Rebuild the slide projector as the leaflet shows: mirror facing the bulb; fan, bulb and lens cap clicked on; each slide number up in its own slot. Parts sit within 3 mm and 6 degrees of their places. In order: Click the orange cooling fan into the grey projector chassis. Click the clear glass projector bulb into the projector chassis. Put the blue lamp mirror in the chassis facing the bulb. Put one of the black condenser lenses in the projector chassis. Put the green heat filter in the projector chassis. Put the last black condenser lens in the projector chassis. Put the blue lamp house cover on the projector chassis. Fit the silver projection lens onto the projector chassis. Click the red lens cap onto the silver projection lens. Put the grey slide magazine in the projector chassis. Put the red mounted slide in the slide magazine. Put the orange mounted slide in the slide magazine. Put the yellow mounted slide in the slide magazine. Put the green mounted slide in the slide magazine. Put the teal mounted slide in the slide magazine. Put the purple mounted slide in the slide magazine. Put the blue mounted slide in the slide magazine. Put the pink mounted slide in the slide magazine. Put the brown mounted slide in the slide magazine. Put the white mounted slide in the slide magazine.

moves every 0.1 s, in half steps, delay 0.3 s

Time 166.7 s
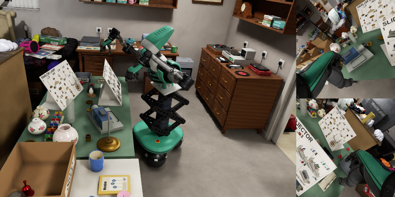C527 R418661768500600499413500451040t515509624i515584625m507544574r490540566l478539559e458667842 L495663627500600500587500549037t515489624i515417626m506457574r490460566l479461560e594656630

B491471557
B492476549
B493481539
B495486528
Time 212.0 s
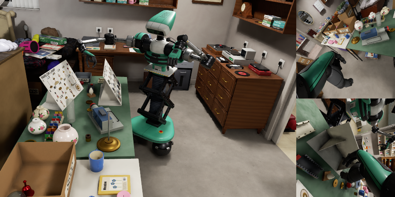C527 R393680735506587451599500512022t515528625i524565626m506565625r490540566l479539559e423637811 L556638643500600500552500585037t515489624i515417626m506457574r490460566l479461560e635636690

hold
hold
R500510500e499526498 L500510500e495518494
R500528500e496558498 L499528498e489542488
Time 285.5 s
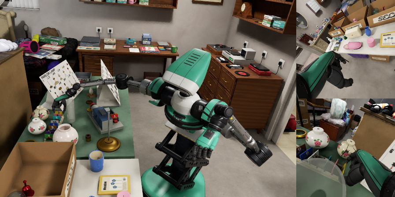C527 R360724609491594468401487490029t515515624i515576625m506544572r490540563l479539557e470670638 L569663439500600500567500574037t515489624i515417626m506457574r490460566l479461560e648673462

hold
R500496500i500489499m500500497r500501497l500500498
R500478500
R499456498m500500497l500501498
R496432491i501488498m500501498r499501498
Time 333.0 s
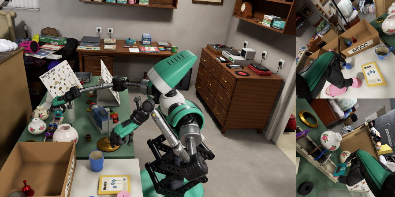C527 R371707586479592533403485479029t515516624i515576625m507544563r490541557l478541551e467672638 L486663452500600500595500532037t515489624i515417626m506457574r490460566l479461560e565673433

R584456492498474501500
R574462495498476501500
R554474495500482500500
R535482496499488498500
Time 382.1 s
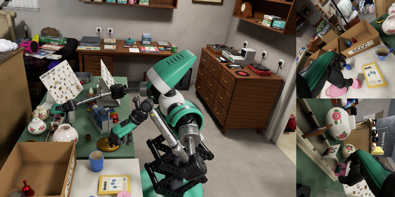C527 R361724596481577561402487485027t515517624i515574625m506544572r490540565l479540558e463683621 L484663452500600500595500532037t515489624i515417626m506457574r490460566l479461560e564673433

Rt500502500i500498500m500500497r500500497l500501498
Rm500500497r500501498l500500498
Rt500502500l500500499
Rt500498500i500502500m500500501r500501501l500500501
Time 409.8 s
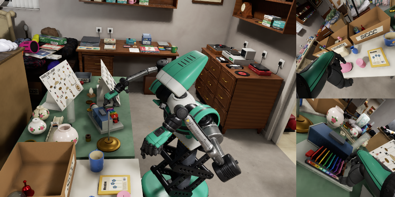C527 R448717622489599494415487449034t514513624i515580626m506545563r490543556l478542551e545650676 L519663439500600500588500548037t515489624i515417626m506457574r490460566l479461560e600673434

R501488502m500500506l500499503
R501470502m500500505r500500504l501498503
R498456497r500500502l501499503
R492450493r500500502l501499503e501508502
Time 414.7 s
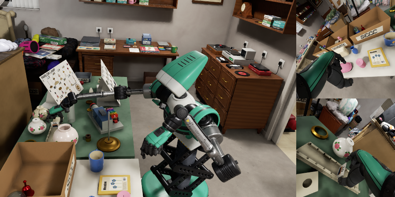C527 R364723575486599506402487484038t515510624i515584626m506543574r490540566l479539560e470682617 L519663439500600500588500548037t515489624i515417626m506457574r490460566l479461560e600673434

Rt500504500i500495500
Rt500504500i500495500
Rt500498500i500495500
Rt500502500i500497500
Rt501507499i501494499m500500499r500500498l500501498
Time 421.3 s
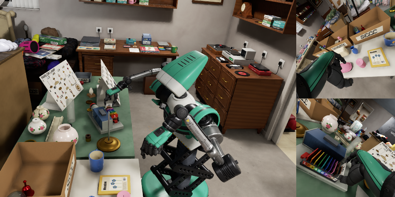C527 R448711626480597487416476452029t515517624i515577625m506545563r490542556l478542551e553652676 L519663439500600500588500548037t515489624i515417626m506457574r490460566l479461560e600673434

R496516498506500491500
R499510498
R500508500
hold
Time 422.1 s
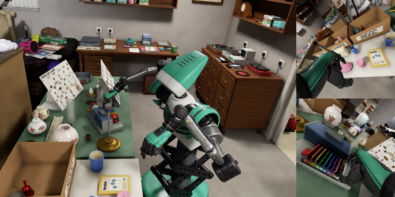C527 R446717625489599492414487451029t515517624i515577625m506545563r490542556l478542551e545650676 L519663439500600500588500548037t515489624i515417626m506457574r490460566l479461560e600673434

R504460502496498505500
R504458502496498505500
R501464502496500505500
R501474502498500504500
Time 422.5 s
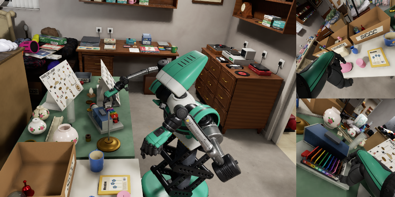C527 R447712625487599491414484451029t515517624i515577625m506545563r490542556l478542551e548650676 L519663439500600500588500548037t515489624i515417626m506457574r490460566l479461560e600673434

R501486502
hold
R500498500
hold
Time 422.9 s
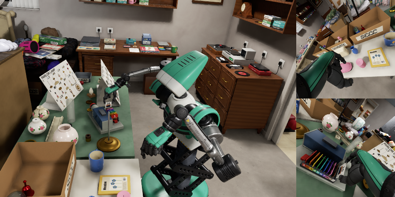C527 R447706626484598489415481451029t515517624i515577625m506545563r490542556l478542551e551651676 L519663439500600500588500548037t515489624i515417626m506457574r490460566l479461560e600673434

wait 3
R503502500496500508500
R503506500492500513500
R504512502494500509500
R501518502498500504500
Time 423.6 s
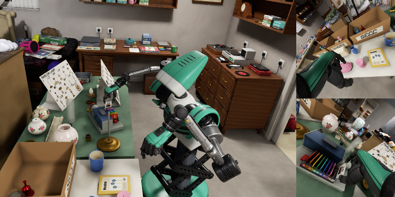C527 R447706625484598489415480451029t515517624i515577625m506545563r490542556l478542551e552651676 L519663439500600500588500548037t515489624i515417626m506457574r490460566l479461560e600673434

R500518500
R500514500
R504508502
R505504504
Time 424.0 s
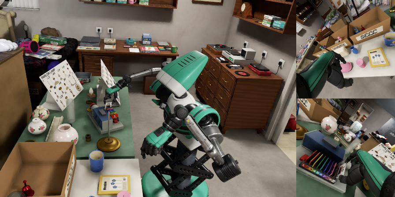C527 R447709626478596486417474452029t515517624i515577625m506545563r490542556l478542551e554653676 L519663439500600500588500548037t515489624i515417626m506457574r490460566l479461560e600673434

R503506500502500496500
R497510500504500492500
R493516498506500488500
R492520496508500487500
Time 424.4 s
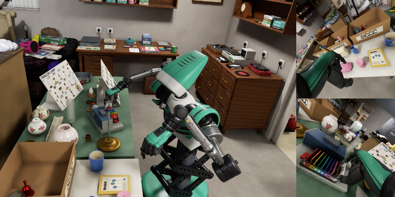C527 R448711626478597486416474452029t515517624i515577625m506545563r490542556l478542551e554653676 L519663439500600500588500548037t515489624i515417626m506457574r490460566l479461560e600673434

R494518495507500490500
R496516498505500494500
R497510500502500496500
R499506498
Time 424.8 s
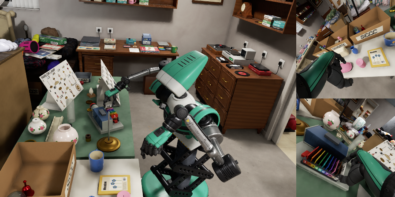C527 R447715625486599491415483451029t515517624i515577625m506545563r490542556l478542551e547650676 L519663439500600500588500548037t515489624i515417626m506457574r490460566l479461560e600673434

R500502500502500499500
hold
R500500500
hold
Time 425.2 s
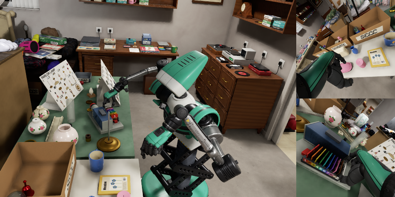C527 R446717625489599492414486451029t515517624i515577625m506545563r490542556l478542551e545650676 L519663439500600500588500548037t515489624i515417626m506457574r490460566l479461560e600673434

hold
hold
Rt501506499i500494499
Rt500499500i500499500
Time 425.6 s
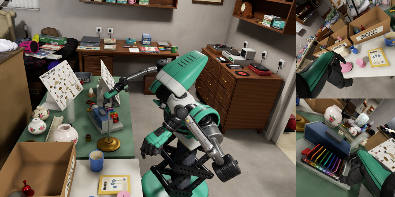C527 R446717625489599493414487450029t515517624i515577625m506545563r490542556l478542551e545650676 L519663439500600500588500548037t515489624i515417626m506457574r490460566l479461560e600673434

Ri500501500
Rt500499500i501502500
Rt500498500i500502500
hold
Ri500501500
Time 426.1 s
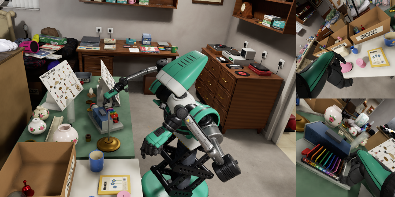C527 R446717625489599493414487450032t515515624i515579625m506545563r490542556l478542551e545650676 L519663439500600500588500548037t515489624i515417626m506457574r490460566l479461560e600673434

Rm500499505r500500503l501498502
R500490500m500499506r500499504l500499503
R500474500m500500506r500500505l500499504
R503454500m500500506r500500504l500499503
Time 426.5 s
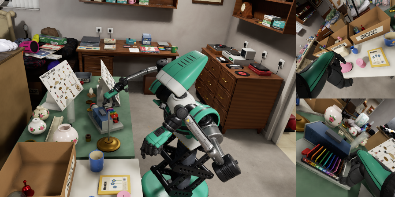C527 R446717625489599493414487450034t515513624i515580625m506545564r490542557l478542551e545650676 L519663439500600500588500548037t515489624i515417626m506457574r490460566l479461560e600673434

R507434502m500500505r500500504l501497504e524508499
R517424510m500499504r500500502l501498503
R532420519r500500502l501499503
R540424523
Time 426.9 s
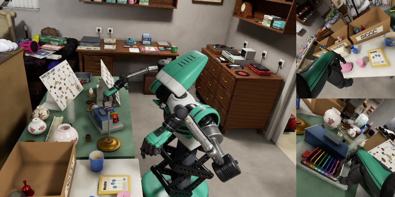C527 R447708625489599493414487450034t515513624i515581625m506544572r490542563l478539556e548650676 L519663439500600500588500548037t515489624i515417626m506457574r490460566l479461560e600673434

R540432520r500499501
R531446514r500499501l500501501
R520462510e519518498
R512480506r500499501e507520502
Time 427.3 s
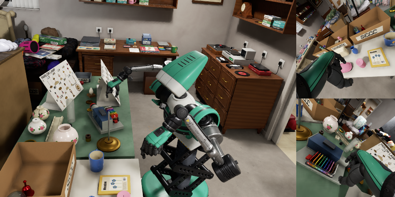C527 R454692629488599493414486450034t515513624i515581625m506543574r490542565l479538559e559651674 L519663439500600500588500548037t515489624i515417626m506457574r490460566l479461560e600673434

R505492504
hold
hold
hold
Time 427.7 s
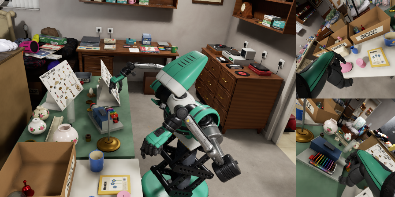C527 R457687631489599493414486450034t515513624i515581625m506543574r490540566l479539560e562654674 L519663439500600500588500548037t515489624i515417626m506457574r490460566l479461560e600673434

hold
R500500500
hold
hold
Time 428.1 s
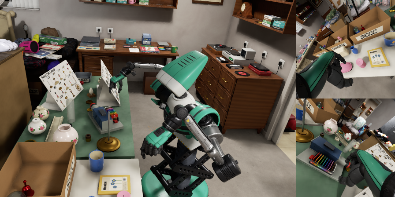C527 R457687631489599493414487450034t515513624i515581625m506543574r490540566l479539560e561654674 L519663439500600500588500548037t515489624i515417626m506457574r490460566l479461560e600673434

hold
R500500500
hold
hold
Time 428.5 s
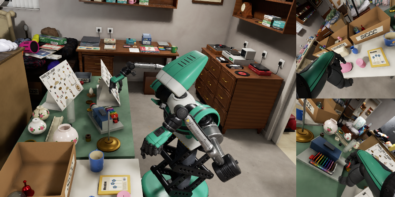C527 R457687631489599493414487450034t515513624i515581625m506543574r490540566l479539560e561654674 L519663439500600500588500548037t515489624i515417626m506457574r490460566l479461560e600673434

R500500500
done
